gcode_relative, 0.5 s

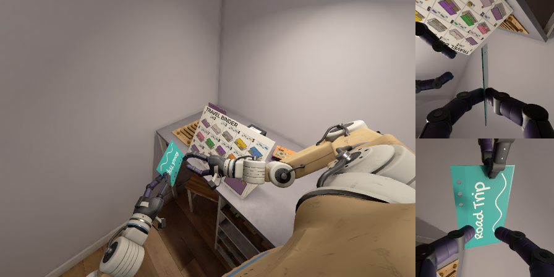R 422 -253 237, 85 46 -24, 21 11 97, 23, tips 0 -20 146, 0 20 147. L 433 -157 231, 65 -76 -5, 65 59 -48, 0, tips 0 6 144, 0 -5 145. Base. Head -40 39. Camera 80 -58 669, 59 -50 -63, -65 -76 0

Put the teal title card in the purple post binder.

T1 G91 G1 X-2.2 Y15.4 Z17.3 A-4.3 B11.5 C9.7 S23.8
T2 G91 G1 X0.0 Y-0.1 Z-0.2 A41.6 B-36.3 C-16.9 S0.0
